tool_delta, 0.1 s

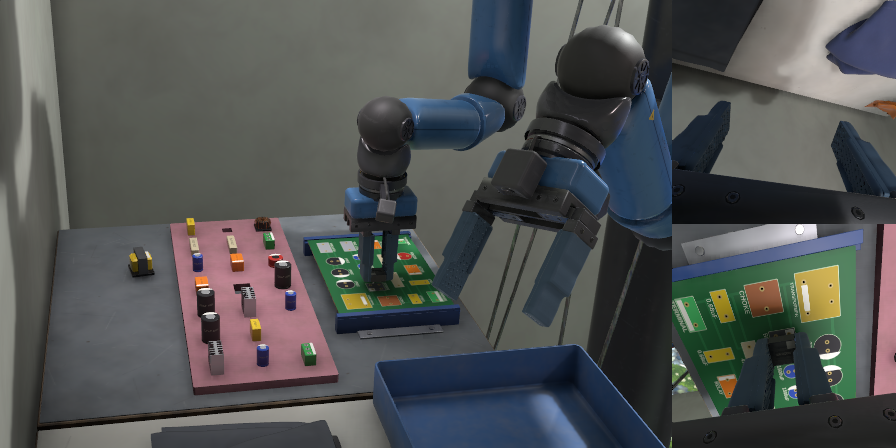R 80 646 1285, 0 100 0, -98 0 -21, 22. L 144 385 729, -43 73 -53, 60 -20 -77, 94. Base. Camera 700, 1 41 91, 100 -3 0

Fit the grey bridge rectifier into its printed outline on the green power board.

R499500501500500499495 L500500500500500500500
